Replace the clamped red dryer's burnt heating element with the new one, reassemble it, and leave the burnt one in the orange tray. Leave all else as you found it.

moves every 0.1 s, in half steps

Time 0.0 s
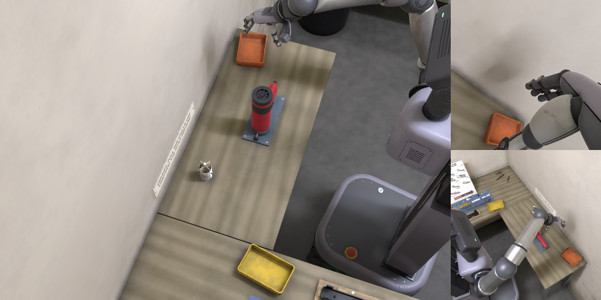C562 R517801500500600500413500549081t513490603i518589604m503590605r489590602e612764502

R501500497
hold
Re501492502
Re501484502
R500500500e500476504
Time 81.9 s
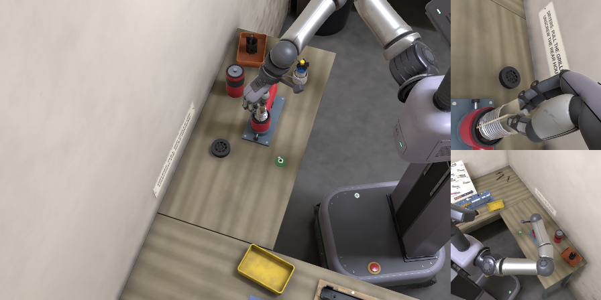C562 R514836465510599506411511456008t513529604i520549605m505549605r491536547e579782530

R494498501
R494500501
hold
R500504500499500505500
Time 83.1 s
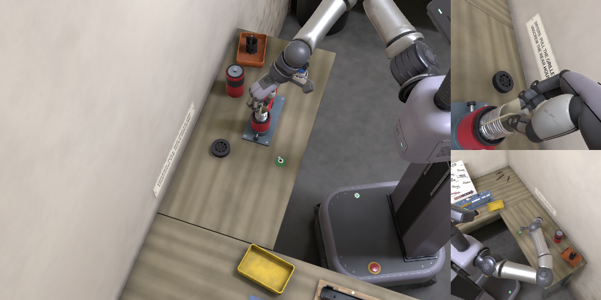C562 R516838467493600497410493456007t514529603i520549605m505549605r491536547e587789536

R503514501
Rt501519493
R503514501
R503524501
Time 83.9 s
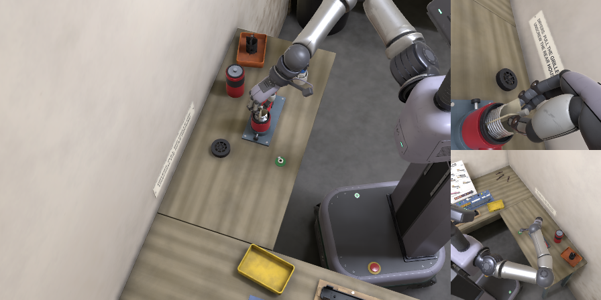C562 R516843467493600497411492456007t513529604i520549605m505549605r491536547e587790536

R503550501
R503550501
R503548501e496514500
R503538501e495516499
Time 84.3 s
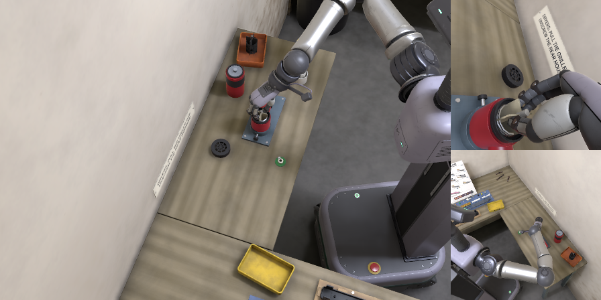C562 R516848467492600497411492456007t513528604i519548604m505549604r491536547e586791536

R503534501t502520492m499491496
R503522501
R503512501
R501506502
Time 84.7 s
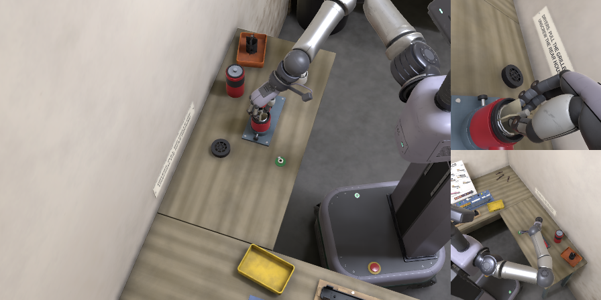C562 R516848467492600497411492456007t512529604i519549604m505549604r491536547e586792536

R501502502
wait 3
Rt501511497i499495499m500495498
R502502499t499500500i500499500m500499500
R502500499t500499500i500501500m500501500
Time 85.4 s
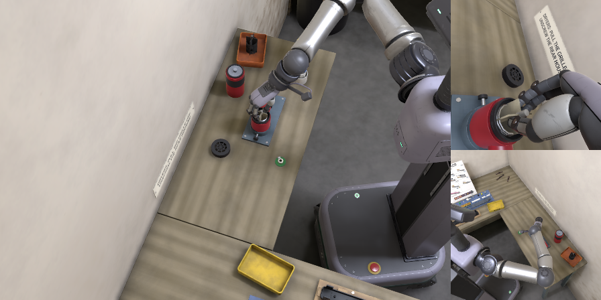C562 R516848467493600497410493456010t513527604i519550605m505550605r491536547e586792536

R502500499t500497500i500503500m500503500
R503498501t500497500i500504500m500504500
R502496499t500494500i500507500m500508500r500499502
R502486499t500494500i501507500m500508500r500499504
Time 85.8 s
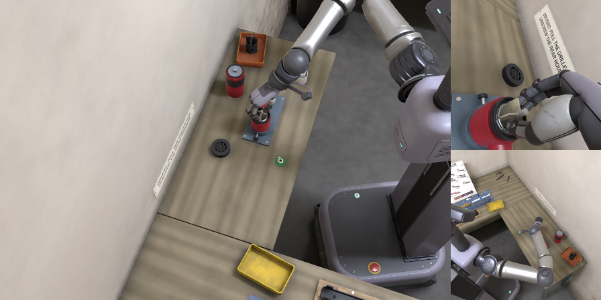C562 R516848467494600498410493456020t513523604i519555605m505556605r492535548e587792536

R502474499r500499504
R504460500m500501500r500499505
R504452500r500499504
R503454498r500499503
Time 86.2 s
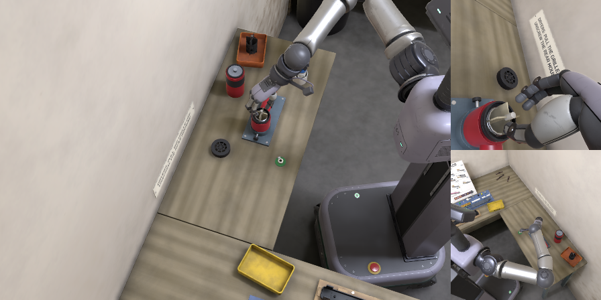C562 R517841467494600498410493456027t512519604i520559605m505559605r492534554e588791537

R503462498r500500502
R502476499
hold
hold
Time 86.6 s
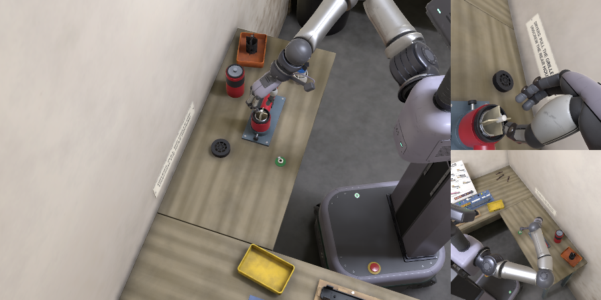C562 R517837467494600498410493456027t512519604i520559605m505559605r492534555e588790537

hold
R501500497
Rt500497501i499504501m500497498
Rt500488502i498514502m499486489
Rt500478501i496524501m499479474
Rt500475498i495524497m500482467
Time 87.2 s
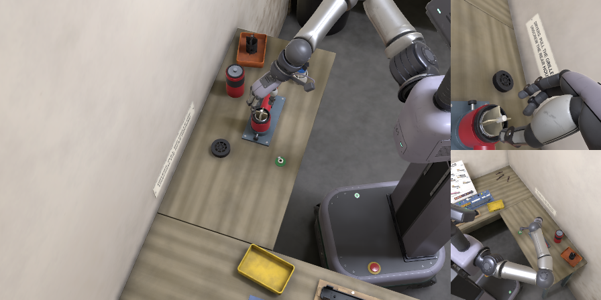C562 R517837467494600498410493456039t512507606i518574607m504544592r492534555e588790537

Ri495515497m501492474
Rm501499484
hold
Rm500500496
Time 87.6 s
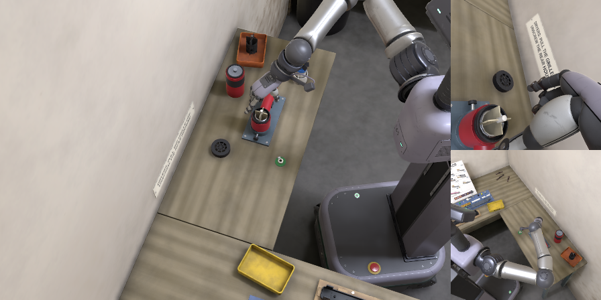C562 R517837467494600498410493456060t512490603i513589604m505537564r492534555e588790537

R501500497t500506501i499496501
R505508488500494500500t500511498i499490499
R509520476502484499500t501514492i500489495
R518536460501474497500t500512487i500487486
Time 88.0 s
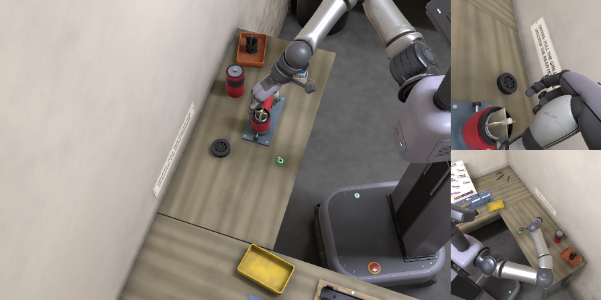C562 R518839465494600498413494451039t513504599i513576601m505536562r492534555e588790536

R524548449502466496500t500509489i500490488
R530556439502460496500t500503499i500497499
R530560436502456496500t500499499i500499498
R531562434502454496500t500502499i500498498
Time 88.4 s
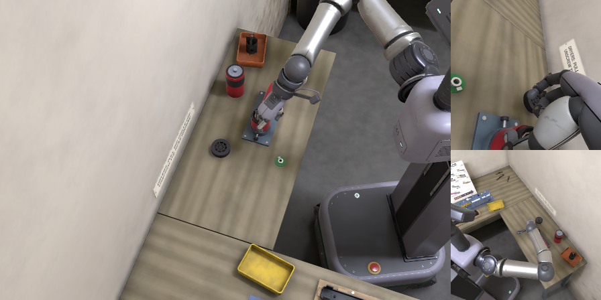C562 R523849455497600498427497432031t513509593i513569593m505536562r492534555e582788533

R531562434502454496500t500509497i501492496m500500498r500500498
R530560436502456496500t500502498i500499499m500500501r500500501
R530554439502458496500t500503498i500497499m501500500r500499500
R524546449502466499500t500497499i500503500m500500501r500500501
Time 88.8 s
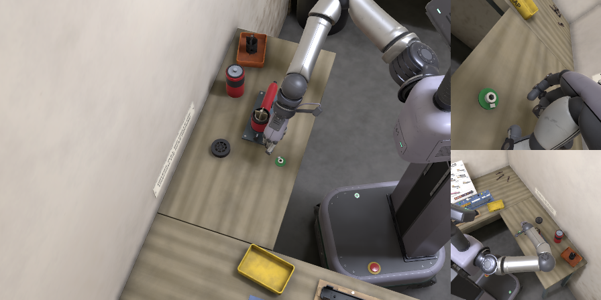C562 R528859445500600500447499415024t513514591i513565591m505536562r492533555e573788527

R519534461502474499500
R512520477e483510487
hold
hold
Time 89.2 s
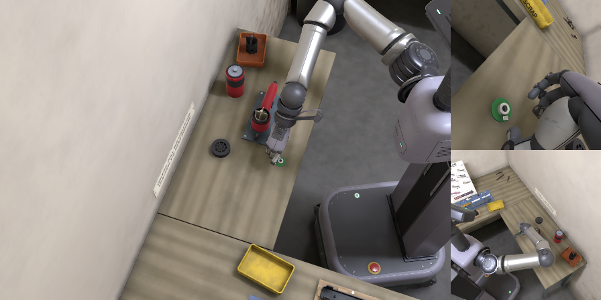C562 R530863441500600500454500411028t513511590i513567591m505536562r492534556e568789523

hold
hold
R505504488t500501500i500499500
R508510482t500506499i500494499m500500499r500500499
R508522482t500502500i500498500m500501500r500500499
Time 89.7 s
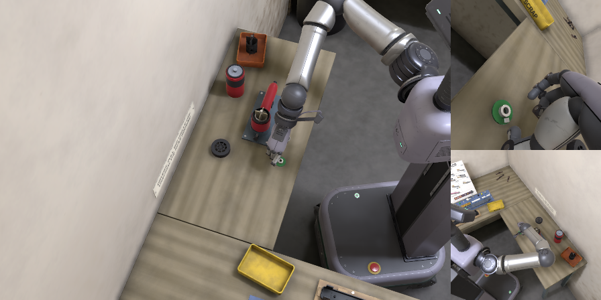C562 R530864440500600500454500411025t513513590i513566591m505536562r492534555e567789522

R506534490t500499500i500501500r500500501
R502542496m500500501r500500501
R502540499t500499500
R502526499
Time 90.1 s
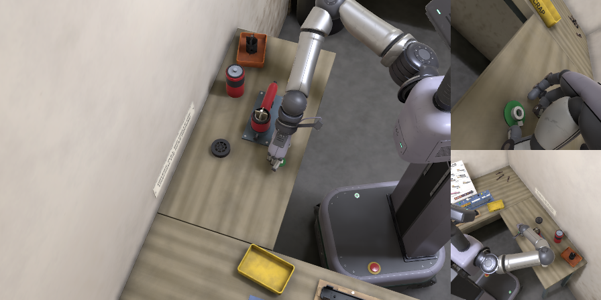C562 R531870438500600500454500411026t513512590i513566591m505537563r492534556e565792520

hold
hold
hold
Rt501504500i501495500
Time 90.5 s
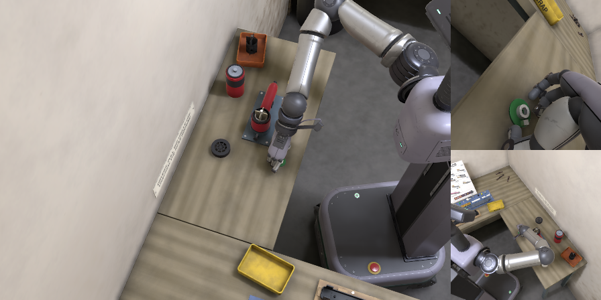C562 R531872438500600500454500411026t513513590i513566591m505537563r492534556e565792520

hold
hold
Rt500502500i500496501
R501500497i500496501
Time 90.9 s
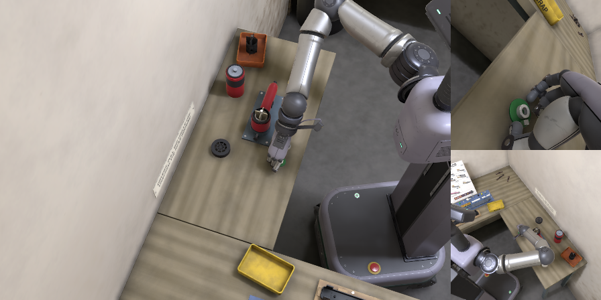C562 R531872438500600500454500411019t514517590i514560591m505537563r492534556e565792520

Rt500498500i500496500
Rt500496500i501495500
Ri501495500
Ri500496500
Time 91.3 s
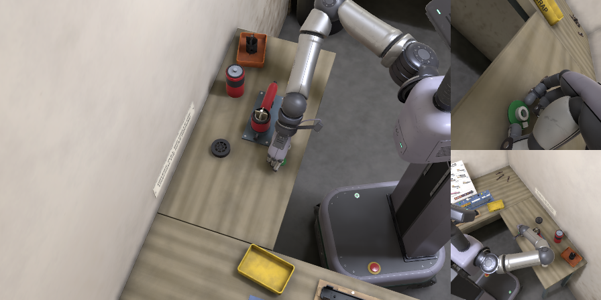C562 R531872438500600500454500411019t514514590i515555591m505537563r492534556e565792520

Ri500496500
Ri500498500
R500500500t500502500m500500499r500500499
Rt500505500i501497499m500500497r500500497
hold
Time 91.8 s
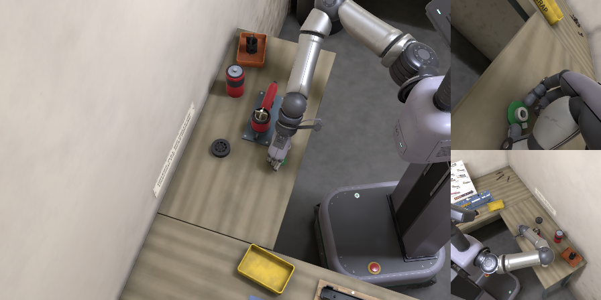C562 R531872438500600500454500411018t514514591i515554592m505537561r492534555e565792520

R501496497i501496498m500500497r500500498
R501490497m500500497r500500498
R498474501500504500500i500494498r500500498
R495454507500514500500t499503498i500493497m500500497r500500498
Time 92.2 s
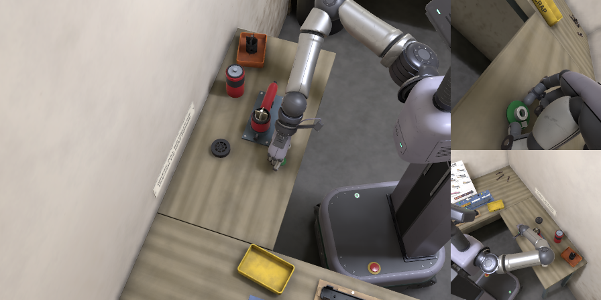C562 R531870438500600500454500411017t514516592i515555592m505537558r492534552e565791521

R490434519500524500500
R483418535500534500500i501494498m500500497r500500498
R476408551500540500500
R469404562500546500500
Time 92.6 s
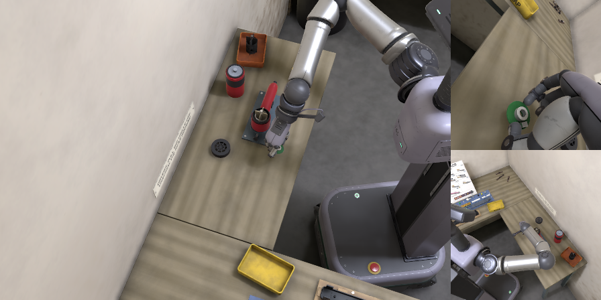C562 R528857444500600500439500421017t514516591i514555592m505537554r492534550e572787526

R466404570500546500500m500501499r500501498e558496541
R464406574500548500500
R464420574500544500500
R464440574501542502500
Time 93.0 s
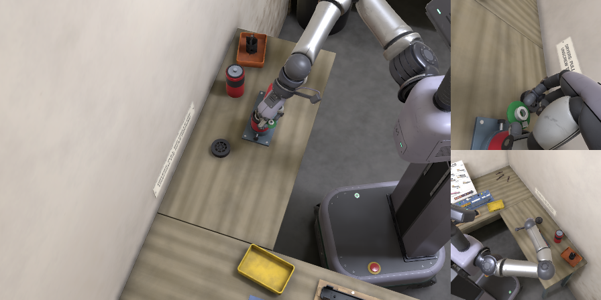C562 R522841457500600499419500441018t514516591i514556592m505538553r492535548e582787533

R468468565502534499500m500500499r500501499
R474492552502526499500
R483504535502516499500
R491506517
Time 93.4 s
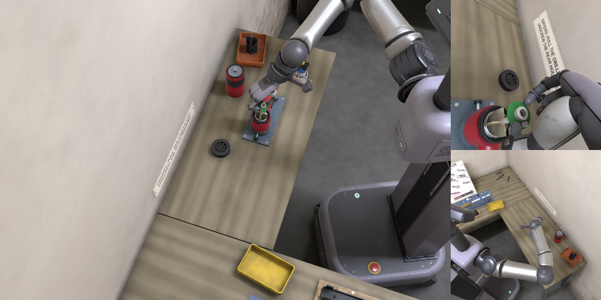C562 R517838467500600500410500456018t514516591i514556592m505538553r492536547e586788535

hold
hold
hold
hold
R499510498491500496500
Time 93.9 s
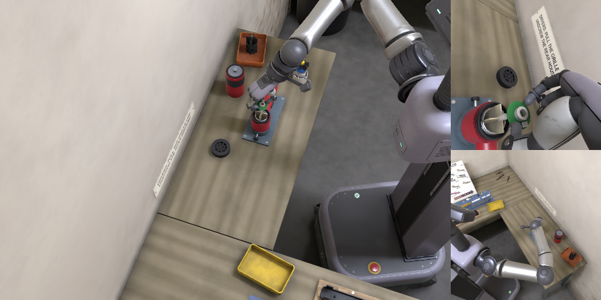C562 R516838468500600500410500457018t514516591i514556592m505538553r492536547e586788535

R498522497484500493500
R499530498484502493500
R501530497491500496500
R501524497
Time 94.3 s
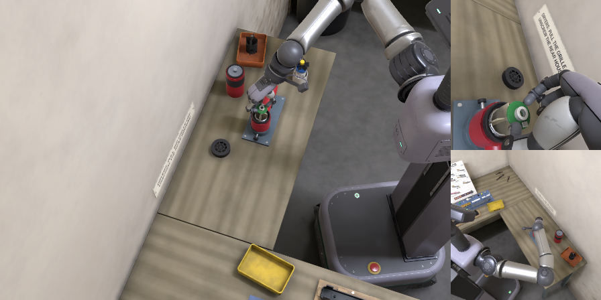C562 R516843467504600492410500457018t514516591i514556592m505538553r492536547e586790536

R501516497
R498508497
hold
R502502499
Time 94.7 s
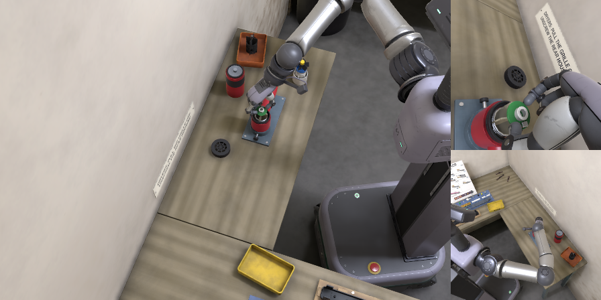C562 R516845467504600492410500457018t514516591i514556592m505538553r492536547e586790535

R504500500
R504502500
R501502497
hold
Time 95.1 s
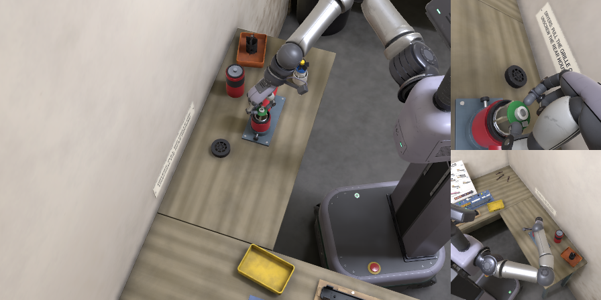C562 R516846467504600492410500457018t514516591i514556593m505538553r492536547e586790536

hold
hold
R502504499
R502508499
R502508499
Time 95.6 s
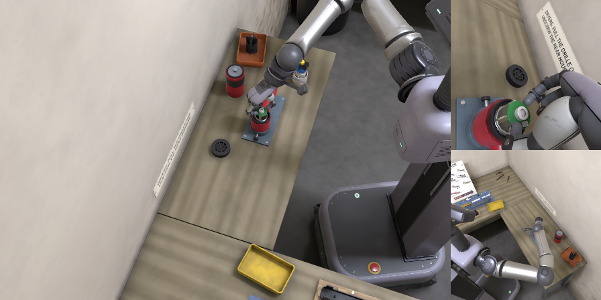C562 R516847467504600492410500457018t514516591i514556593m505538553r492536547e586790536

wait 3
Rt500501499i501496498
R501498497t501500500i500499500
R501496497t500498500i500502500
Rt499497500i499503500
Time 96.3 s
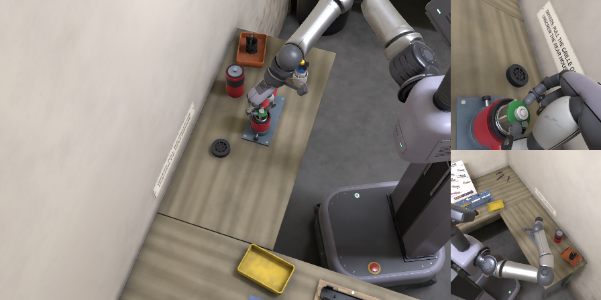C562 R516847467504600492410500457018t514516591i514556593m505538553r492536547e586790535

R501494497t499495500i499507500m500500501r500500501
R500492500t499495500i499510499m500499505r500499504
R500480500497500499500t500499500i499507499r500498505
R502466503495502499500m500500505r500498506
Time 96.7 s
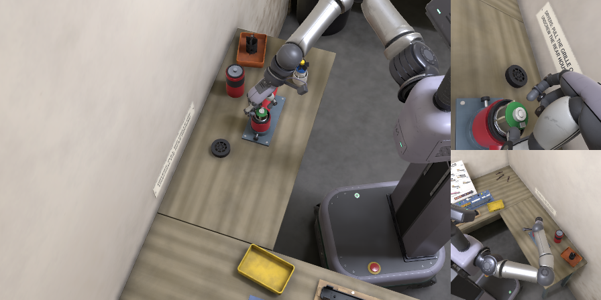C562 R516846467504600491410500457028t513511591i513566592m505537556r492535550e586790536

R507454517490502494500t500502499m500500505
R514452536483502491500m500500504r500500503
R523466565477500488500m500500503
R534484591471500486500
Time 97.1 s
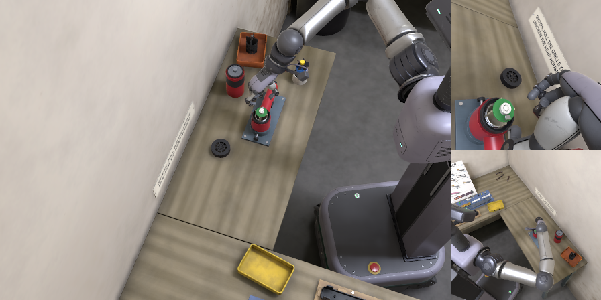C562 R518838472508598483409500458026t513513590i513566592m505537562r492534555e593793539

R543498611466502485500r500500501
R547504623463502484500
R549506626463502484500
R549508626465502483500
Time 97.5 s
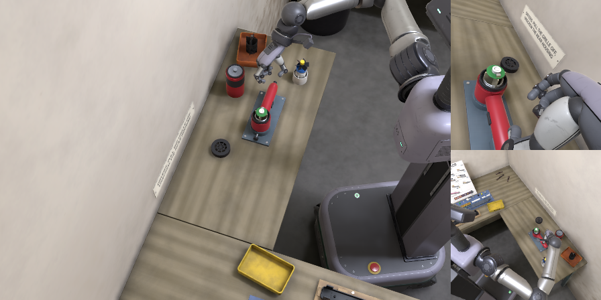C562 R526838492517591462409500459026t513513590i513566592m505537562r492534556e610806543

R547508627465502483500
R546512625465502483500
R545522619465500483500
R542536610466500485500
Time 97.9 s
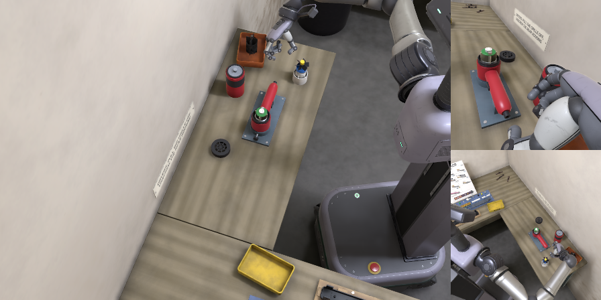C562 R535840514524579443408500460026t513513590i513566592m505537562r492534556e618813542

R536542595469500486500
R531544582474502487500
R523534561481502490500
R518526543487500494500
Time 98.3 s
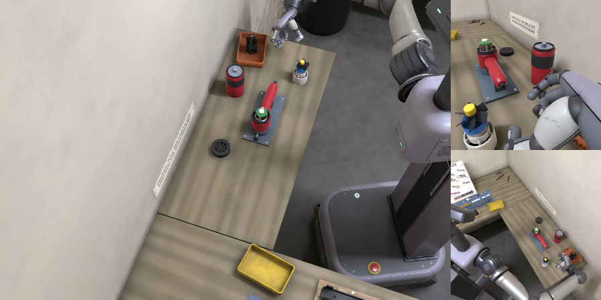C562 R541847529529566430408500461026t513513590i513566592m505537562r492534556e617814542

R509514525494500497500
hold
hold
hold
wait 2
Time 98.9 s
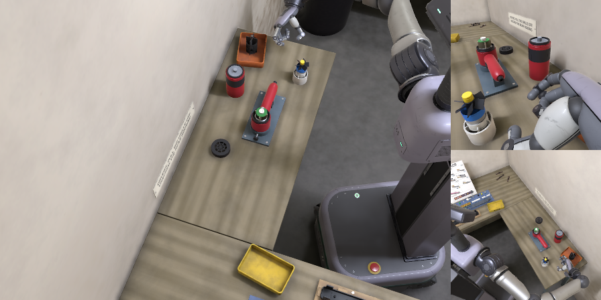C562 R542849532530563428408500461026t513513590i513566592m505537562r492534556e616813542

R500500496
hold
hold
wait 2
Rt501498503i500502504m500500504r500500501
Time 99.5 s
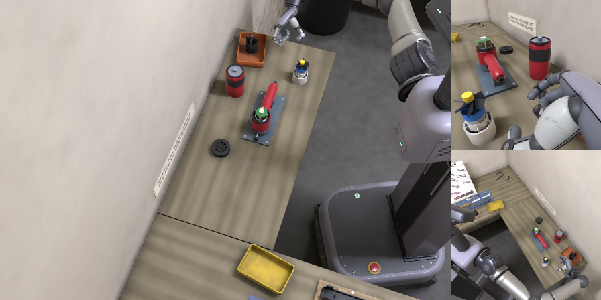C562 R542849532530563428408500461026t513513590i513566592m505537562r492534556e616813542

Rt502493510i501510511m499504519r500499511
Rt501485513i502518512m498524537r499508532
Rt499481509i504518507m499544536r498538544
Rt500485503i502510501m499546521r498552533
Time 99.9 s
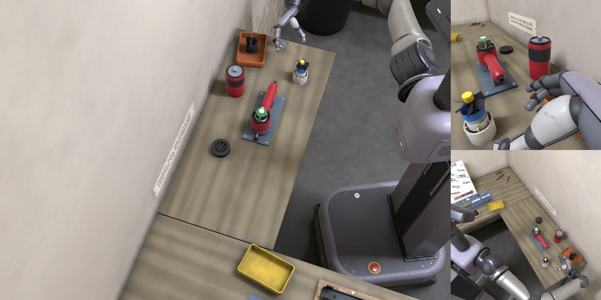C562 R542849532530563428408500461070t514495604i516588604m504568604r490554598e616813542

Rt499493500i503503500m500531506r499544513
Rt499496499i502501500m500514500r500524500
Rr500510498
hold
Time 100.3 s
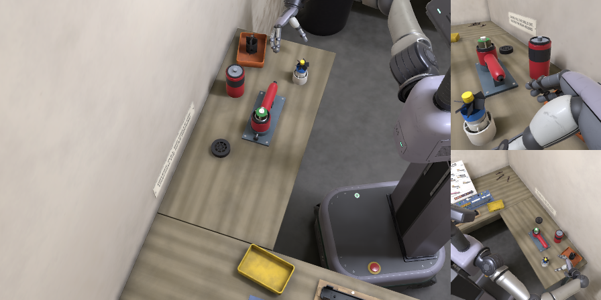C562 R542849532530563428408500461081t513489603i518589604m503589605r489589602e616813542

R500500496t500509501i500496501m500496500r500497499
R505508485t500510502i500488501m500488500r500488500
R512520472t500509501i500488501m500488500r500488500
R521534456t500506500i500496500m500496500r500495500
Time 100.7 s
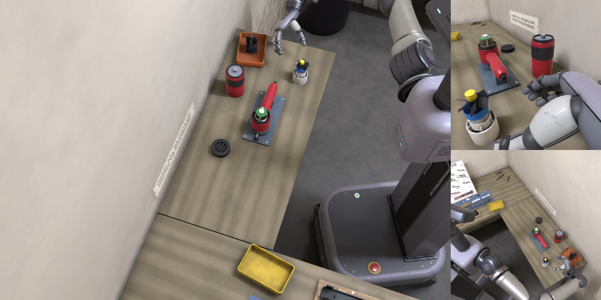C562 R543851529530563429408500461066t513499605i518577606m504578605r490578602e617814542

R526546441t500505500i500498500m500497500r500497500
R528554433t500504501i500498500
R528554433t500501500
R524546445t500504500i500499500m500500499
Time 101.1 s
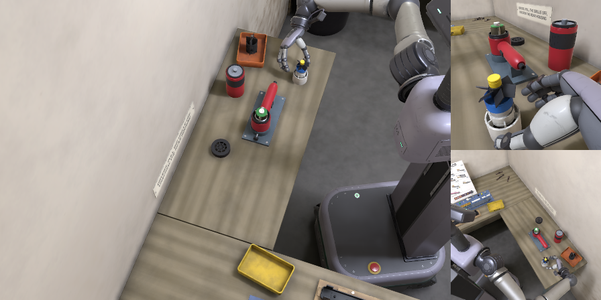C562 R548860518530563429408500461060t513504605i518576606m504576605r490576602e624818540

R517534458t500508500i500498500m500499500
R509520476t500499500i500500499
hold
Ri500501500
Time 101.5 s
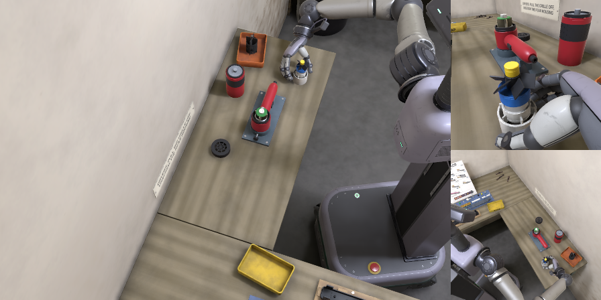C562 R550864514530563428408500461059t513504605i518576605m504576605r490576602e627819540

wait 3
Rt500503500i500496500m500496500r500496500
Ri500495500m500495500r500495500
Rt500503500i500495500m500495500r500495500
Rt500503500i500495500m500495500r500495500
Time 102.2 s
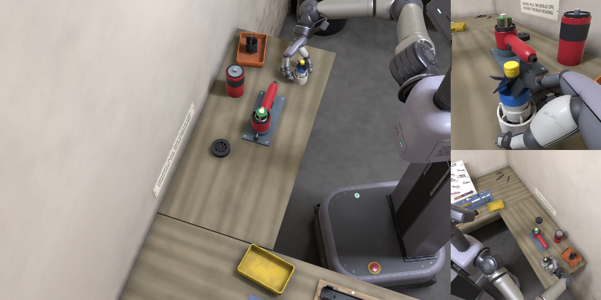C562 R550864514530563428408500461052t513506605i518571605m504571605r490572602e627819540

Rt500503500i500495500m500495500r500495500
Rt500503500i500495500m500495500r500495500
Rt500503500i500495500m500495500r500495500
Rt500504500i500495500m500495500r500495500
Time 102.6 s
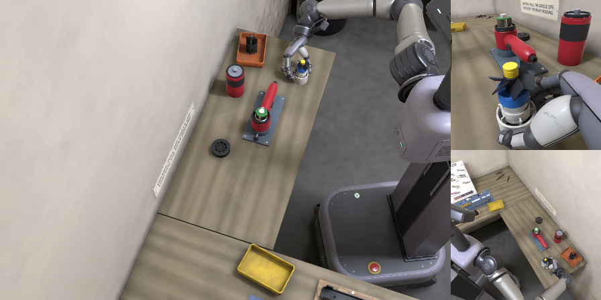C562 R550864514530563428408500461044t513509605i518565605m504565606r490566602e627819540

Rt500499500i500499500m500499500r500494500
Rt500509499i500496499m500498499
Rt501518497i500492498m500496498
Rt501524495i500488498m500494498
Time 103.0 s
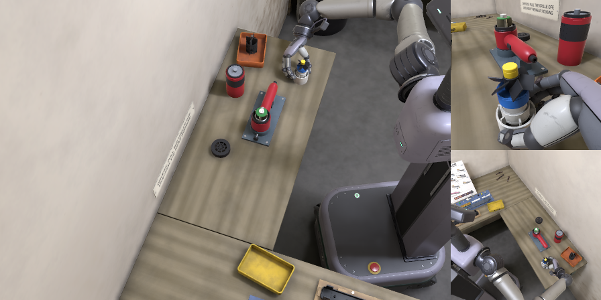C562 R550864514530563428408500461041t513510605i518564605m504564605r490560602e627819540

R501498497t501522496r500496499
R501490497t501523495i499485497m500491498
R499482498
R497464495
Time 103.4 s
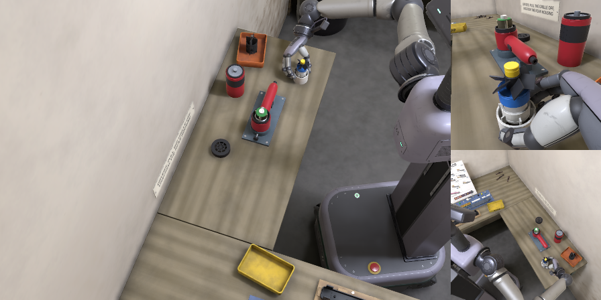C562 R550863514530563429408500461040t513511604i517564605m503564605r489559602e627819540

R494448490
R483430475
R474422459
R460418442
